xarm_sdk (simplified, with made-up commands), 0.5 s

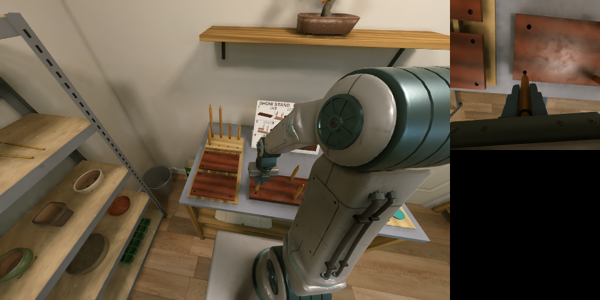R 376 66 136, 0 -1 -100, 17 -99 1, 15. Base. Camera 2 162 720, 68 10 -73, 15 -99 0
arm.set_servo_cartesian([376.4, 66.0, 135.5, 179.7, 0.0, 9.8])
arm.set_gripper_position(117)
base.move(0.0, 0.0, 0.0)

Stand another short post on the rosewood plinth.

arm.set_servo_cartesian([377.4, 65.6, 119.2, 180.2, 0.0, 9.9])
arm.set_gripper_position(1)
